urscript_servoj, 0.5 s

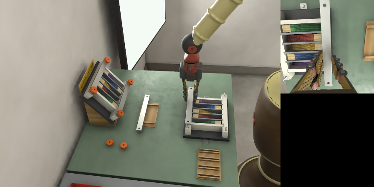R joints -5 3 38 103 0 36 -85, 500 47 101, 0 0 -100, 100 1 0, 23. Torso joints 186. Base. Camera 451 1081 1022, 20 -73 -65, -98 -19 -8
servoj([-0.0958, 0.0599, 0.6592, 1.7973, 0.0026, 0.6205, -1.4836])
rq_move(210)
set_torso([0.186])
set_base([0.000, 0.000, 0.0000])

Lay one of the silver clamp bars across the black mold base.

servoj([-0.0922, 0.0700, 0.6627, 1.7907, 0.0045, 0.6133, -1.4884])
rq_move(230)
